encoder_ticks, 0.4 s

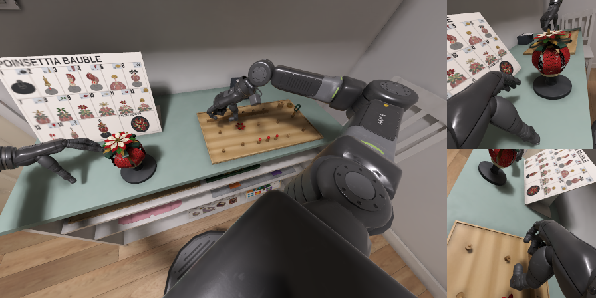R joints 99 90 -95 113 104 -54 -26, 413 -374 896, 1 -1 -100, 72 69 0, 28, tips 16 17 107, 16 76 108, 6 44 75, -10 40 66, -22 39 59. L joints 67 21 -43 51 106 -86 -48, 562 84 861, -37 -39 -85, -31 91 -29, 96, tips 15 12 123, 21 -106 124, 4 -106 125, -13 -107 122, -28 -104 102. Torso joints 228. Base. Head -43 49. Camera 100 -54 1306, 40 -44 -80, -67 -74 7
3177,3076,964,3333,3228,1435,1747,28,16,17,107,16,76,108,6,44,75,-10,40,66,-22,39,59,2811,2286,1558,2628,3253,1069,1500,96,15,12,123,21,-106,124,4,-106,125,-13,-107,122,-28,-104,102,228,0,0,2048,1564,2605

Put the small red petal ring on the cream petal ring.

3152,3171,929,3313,3156,1509,1845,28,16,17,107,16,76,107,6,44,74,-10,40,66,-21,39,59,2813,2287,1558,2632,3253,1069,1504,96,15,12,123,21,-106,124,4,-106,125,-13,-107,122,-28,-104,102,226,0,0,2048,1565,2605
